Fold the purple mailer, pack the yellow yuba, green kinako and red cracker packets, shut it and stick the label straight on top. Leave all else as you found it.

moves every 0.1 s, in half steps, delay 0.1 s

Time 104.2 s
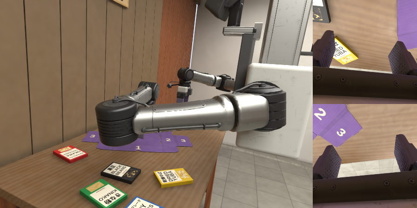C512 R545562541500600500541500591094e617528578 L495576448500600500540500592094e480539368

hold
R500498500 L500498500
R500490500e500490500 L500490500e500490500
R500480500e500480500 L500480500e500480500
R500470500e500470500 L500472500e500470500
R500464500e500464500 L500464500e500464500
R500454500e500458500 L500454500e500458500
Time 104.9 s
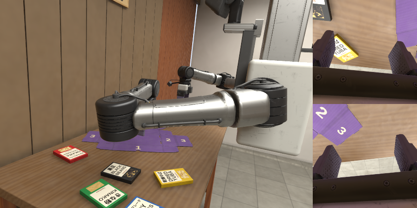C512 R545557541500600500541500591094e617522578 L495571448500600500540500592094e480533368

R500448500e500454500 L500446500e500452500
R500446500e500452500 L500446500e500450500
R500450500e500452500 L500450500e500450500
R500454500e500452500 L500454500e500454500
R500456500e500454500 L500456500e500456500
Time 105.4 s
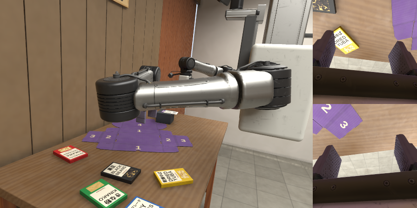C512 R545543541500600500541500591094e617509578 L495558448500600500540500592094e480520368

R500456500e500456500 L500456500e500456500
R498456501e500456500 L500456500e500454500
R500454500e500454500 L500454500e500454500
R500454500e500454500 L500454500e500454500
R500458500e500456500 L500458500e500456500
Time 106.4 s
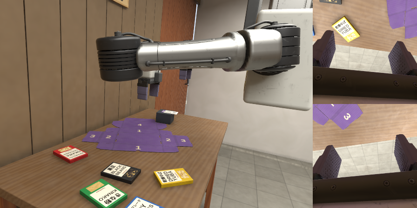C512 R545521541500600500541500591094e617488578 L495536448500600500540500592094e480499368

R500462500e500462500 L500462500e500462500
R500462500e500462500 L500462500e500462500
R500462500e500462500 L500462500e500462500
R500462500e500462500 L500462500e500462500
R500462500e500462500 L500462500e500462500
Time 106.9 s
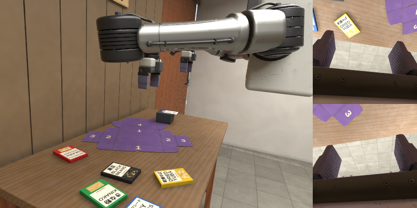C512 R545510541500600500541500591094e617476578 L495525448500600500540500592094e480487368

R500462500e500462500 L500462500e500462500
R500464500e500462500 L500464500e500462500
R500466500e500462500 L500466500e500464500
R500470500e500466500 L500470500e501468502
R500478500e502470499 L500478500e502472499
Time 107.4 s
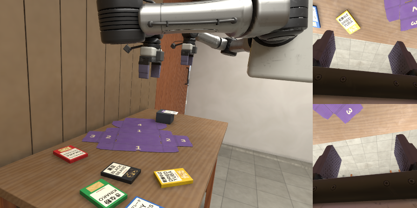C512 R545501541500600500541500591094e617467578 L495515448500600500540500592094e480478368

R500488500 L500488500
hold
hold
hold
hold
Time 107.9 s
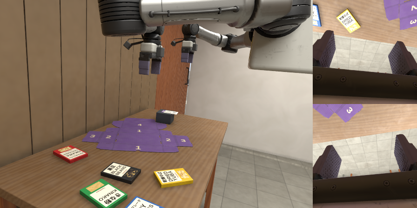C512 R545499541500600500541500591094e617464578 L495513448500600500540500592094e480476368

hold
B503500495
B513500481
B525500462
B534500448
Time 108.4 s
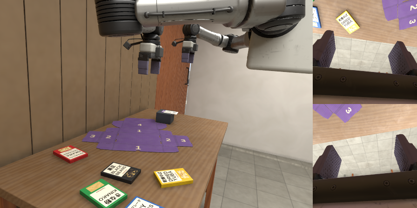C512 R546499544500600500544500590094e618464578 L494513453500600500543500590094e477476372

B537502444
B533503450
B523503465
L502500499
hold
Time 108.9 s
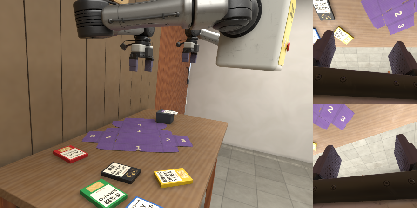C512 R551498559500600500558500581094e629464580 L484513478500600500558500582094e454476401

hold
hold
hold
hold
R498502497500502500460 L497502499500500500460
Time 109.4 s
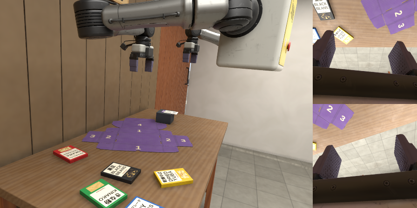C512 R551498559500600500558500582094e629464580 L485513477500600500557500582094e454476401

R485508491499508503460 L482506502503506501460
R466514482500516507460 L464512504504512499460
R454520473501522509500 L447516504507518500500
R447522470502524511460 L438518508509522499460
R446524469501526512460 L433520508509522499460
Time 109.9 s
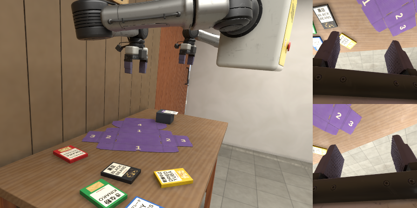C512 R544502554496600501567502574079e624466581 L477516478500600504565497576074e454477398

R446524469501526512460 L433522508510522501460
R446524469499526510460 L435522507510524501460
R447524470499526510460 L432522506510524501460
R451528473501526512460 L433522508510522501460
R456534477502526511462 L438524508509522499466
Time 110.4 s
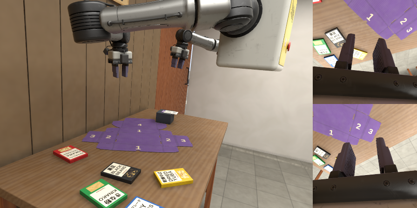C512 R529509546486599504584510554029e608472581 L457522480503599513581490558025e454480392

R462542479501520509500 L444530506509524499500
R469554482500514507500e471524493 L451536506510522501500
R480578487501508504500e483532492 L460552505507514500500
R487598492e492544491 L469568504504508499500
R495608496e498550489 L481584500
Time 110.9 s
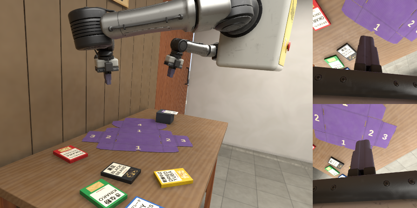C512 R521526542481598506589514544000e602480579 L445534481507598518589486544000e456485392

R499610498e501550487 L493596500e510536508
R500610500e501548487 L500600500
R501610502 L500600500
R503610501 L500600500
R502610499 L503600501
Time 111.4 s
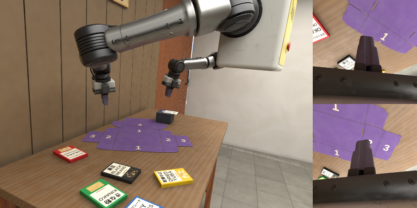C512 R521556542481598506589514544000e601494575 L444560481507598519589486544000e459496395

R500610500 L502600499
R500610500e490546478 L500598500
R500610500e486544476 L500596500
R500604500e485544474 L500592500
R500584500 L500576500
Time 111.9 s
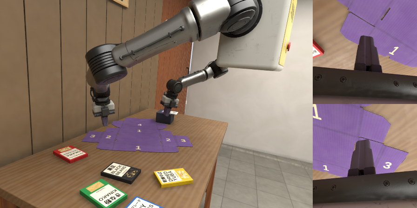C512 R521582542481598506589514544000e599504570 L444583482507598519589486544000e464506400

R500560500 L500554500
R500532500 L500526500
hold
hold
hold
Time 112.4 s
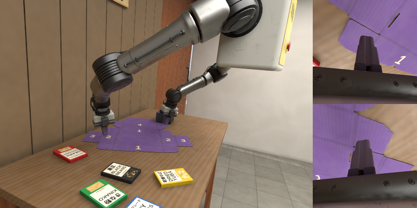C512 R521593542481598506589514544000e598511566 L444593481506598519589486544000e468512404

hold
hold
R498518501 L498518501
R499538503 L497538502
R501552502 L498552501
R500552500 L499552503
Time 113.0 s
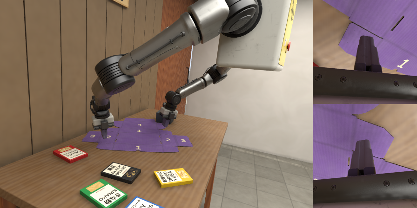C512 R521599542481598506589514544000e597514564 L444599482506598519589486544000e471515408

R499544498 L500544500
R500532500 L500532500
R500518500 L503518493500498500500
R500510500500498500500 L509510485e495498484
R501510497500494500500 L521510467498494501500
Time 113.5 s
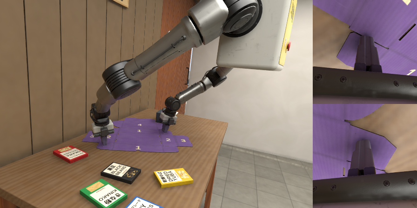C512 R521606542481598506588514544000e595517561 L444605481506598519588486544000e474518411

R503508493502490499500e494496502 L535510448498490501500
R511508488502488499500e498496504 L555510430499486498500
R519510482500486500500e505498504 L568512421499484498500
R528510481500484500500 L581512423499484498500
R532510483500484500500 L585510429499486498500
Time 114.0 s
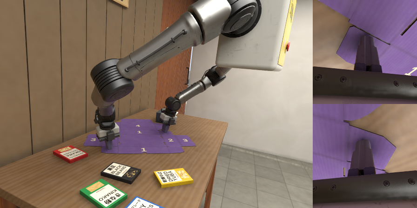C512 R522605540480598504583515554000e596515562 L456605467503598520583487555000e471517390

R534510490502484499500 L591510438499486498500
R532510493501484497500 L594510443499484498500
R528510503501484497500 L601512450498484497500
R522510512499484498500 L604512458499484496500
R510510527502484499500 L604510469501484497500
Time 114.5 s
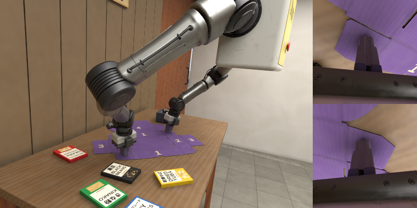C512 R527606539480598501575514564000e599514564 L475605455500598519576487564000e474519377

R498510537502484499500 L604510479501484497500e528526477
R487510542502486499500 L594512493501484497500e526528492
R480508542503490501500 L582512501501488497500
R484510534503494501500 L561510505501492497500
R487508520501496502500 L538510503501494497500
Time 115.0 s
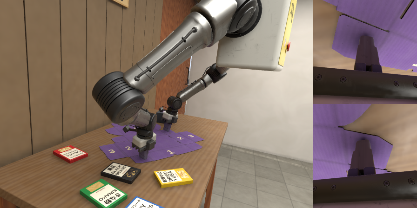C512 R524606547481598499567514573000e596511565 L495605453498598520567487573000e480525371

R493500512 L523500502
R500486507 L514490500
R504464502503500501500e508476516 L507482500
R508444494e517466522 L500474500500500500500
R528446477501502497500e528472520 L496466498
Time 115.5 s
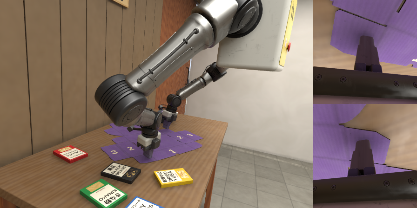C512 R524599549481598499566514574000e597507568 L499602453499598520566486574000e481525371

R555462456498506494500e539484515 L494464494
R576482438499508491500e544496509 L491468489497502499500
R587494428501508490500e544506502 L488474489494506499500
R590498426499510488500e542510498 L484482487491510501500
R590496426498510489500e540512495 L482486483488512501500
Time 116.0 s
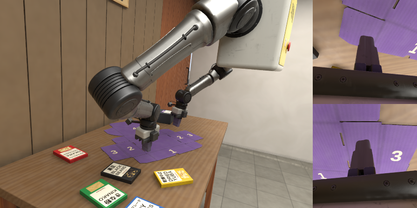C512 R543593533488599500572509569000e608506570 L496594451499599516568489572000e477520369

R590496426498510489500e539514493 L480490480486514500500
R592498425501510490500e537518490 L477492479486514500500
R590498426501510490500e533522488 L476494478487514502500
R587498428498508489500e532522486 L476494478487514502500
R571498441499506491500e526520488 L481496482488512501500
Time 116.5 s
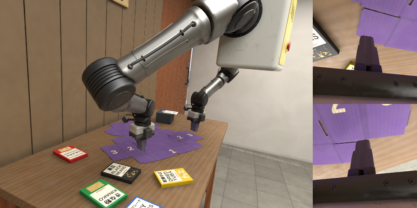C512 R566592514497600500578502563000e618510568 L490592445500600504577498564000e473516369

R552498459500506493500e517514489 L482498488493508500500
R526498478 L490500492496504501500
R509500492
L501500502
hold
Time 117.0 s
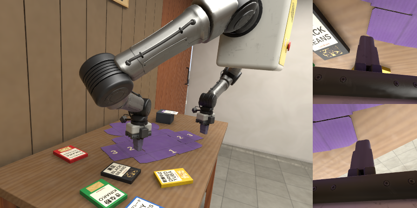C512 R573592508500600500580500560000e620512566 L488592443500600500579500561000e472514369

hold
hold
R495512503500496500500 L492512503500506500500
R491526504500492500500 L483526504500510500500
R489542505500492500500 L479540504500512500500
R492548503500494500500 L482548505500510500500
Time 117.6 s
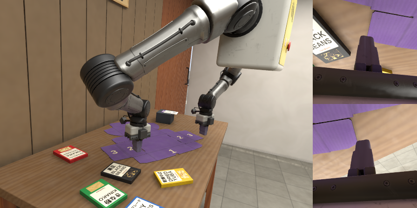C512 R572595509500600500577500563000e618514565 L486595444500600500582500557000e472515371

R497548502500496500500 L489550502
R498542501 L498544501
R500532500 L500532500
R498522497e489508495 L501520502
R490510492 L510510508
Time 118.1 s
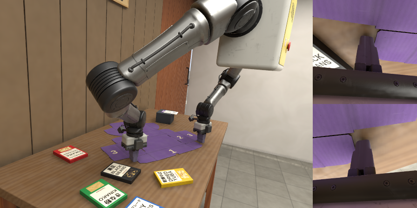C512 R571606509500600500576500565000e616518562 L484606444500600500584500554000e475519374

R482502488 L515504512
R483500489501500502500 L514500510503500501500
R491496494503500505500 L509496506506500501500
R491494494512500511500 L509494506514502507500
R491490494519500518500 L509490506523502516500
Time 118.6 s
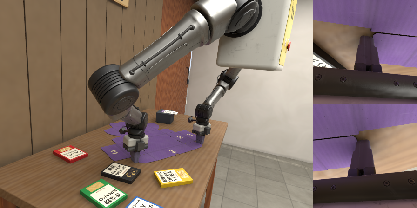C512 R569607508499600503576499565000e615520561 L485607446498600502584501555000e476520374

R492486491524500522500 L511488505528500517500e510500465
R491482489523504523500 L514484507529496515500e511500466
R486474490513514520500 L515476512522486507500
R482468488501520512500 L519468514511480498500
R473456482487510499500 L528458520495490489500
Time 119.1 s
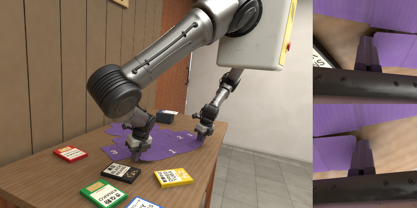C512 R569603507486597521580499560000e618523558 L486603446484597519580502560000e478520367

R462448475478500488500e462484515 L539450530483500482500
R448452465472494483500 L551454541476508478500
R440464460473492482500 L559466545476508478500
R441478458482494488500 L561480546483506485500
R442488457491498494500 L559488542491502494500
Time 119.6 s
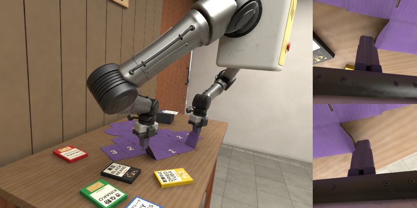C512 R558591500499600503580500560000e605522560 L497591454498600503580500560000e475522380

R444504455e439520469 L558502541496500498500e513524556
R442518457e440524463 L556518542
R445532460e446526459 L554532541
R451544463e457528457 L550546536
R465556473e469526460 L539556527
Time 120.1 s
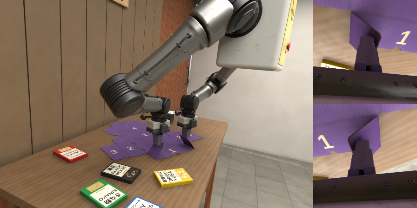C512 R545594490500600500580500560000e593527552 L510594464500600500580500560000e480527391

R476556482 L527554518
R490516492 L509516506
R500468500 L497470499
R503436512 L484434498
R505422526e508466541 L472420502
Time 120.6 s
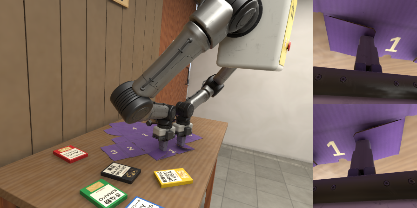C512 R540599486500600500580500560000e589529548 L515599468500600500580500560000e483530395

R505436554e514456551 L449434514
R498458580 L424458526
R494476603 L406476536
R492484611 L398484538e470464520
R493488613 L394488539e473464525
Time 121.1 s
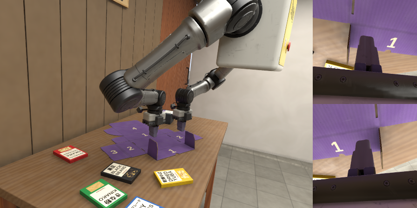C512 R539586504500600500580500560000e596517561 L498586473500600500580500560000e474522397

R493488613 L392488540
R494494614500498500500 L394492539500502500500
R494498614500496500500 L396498538500504500500
R496502613500494500500e524462525 L394504536500506500500
R496506610500492500500e519466521 L395508533501508502500
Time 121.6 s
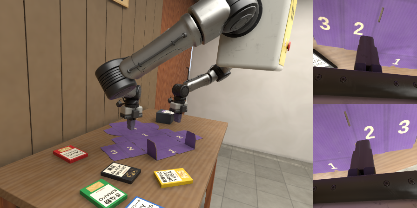C512 R538584534500600500579500561000e605506570 L470584483500600500581500558000e471515406

R499516599500492500500e515478512 L404514530501508502500
R500526579500494500500e508492504 L423524525501506502500
R500538548 L454538514
R500544522 L479544504
R502530503 L496532498
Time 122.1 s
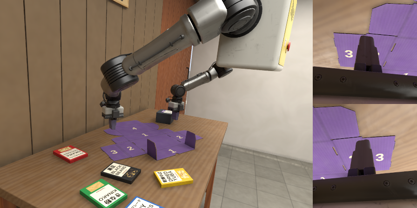C512 R537590554500600499576500565000e606505571 L450590490500600500584500554000e473515417

R502512499
hold
R498500501
R500504500 L500504500
R500522500 L500522500
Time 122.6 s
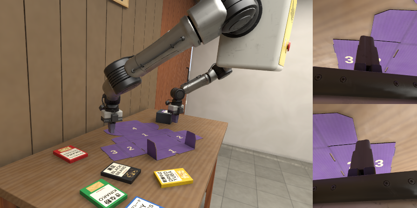C512 R537593555500600500576500565000e606505570 L450593490500600500584500554000e474515418

R498542501 L498542501
R496554501 L498556501
R497556502500498500500 L500558500
R498542501 L501544502
R499526498 L502526503
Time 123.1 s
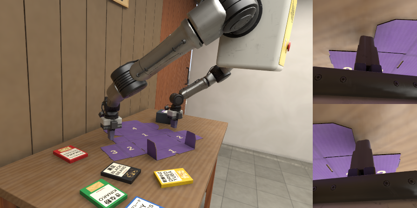C512 R537605555500600500575500566000e602512566 L450605490500600500584500554000e481520425

R488510493 L510512508
R482504488 L515504512
R486500490503500501500 L514500510
R493496493505500504500 L510496508504500502500
R494492494512500511500 L510492508514500510500e483500463
